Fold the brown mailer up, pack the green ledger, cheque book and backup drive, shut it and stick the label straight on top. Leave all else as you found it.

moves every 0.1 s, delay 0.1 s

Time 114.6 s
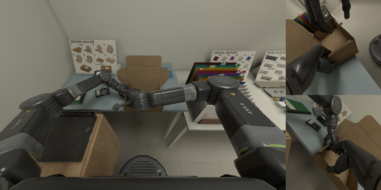C549 R481618337492597523466476591056t515510624i521581625m504582625r488583622l473585609e572568313 L469639361507600500400507500003t516460623i522442625m504442624r487441620l473440609e404578300 E500549

R473509499t500501500i501500500m500499500e473509501
R490503499501500501500t500499500i500501500
Rm500501500
R503499499
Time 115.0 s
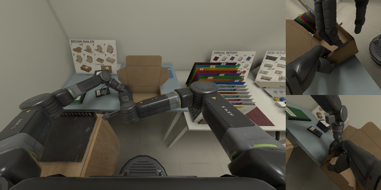C549 R470622337489594532469466589050t515515624i521579625m504580625r488581622l473583609e562573313 L470639361507600500400507500003t516460623i522442625m504442624r487441620l473440609e404578300 E500549

hold
hold
R502500500
hold
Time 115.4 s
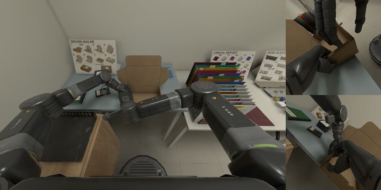C549 R471622337489594532469466589053t515513624i521580625m504581625r488581622l473583609e562573313 L469639361507600500400507500003t516460623i522442625m504442624r487441620l473440609e404578300 E500549

Lt502474488m501511494r501503499l499501500
hold
hold
R503504500500499500500 Ll501502500
R504508500
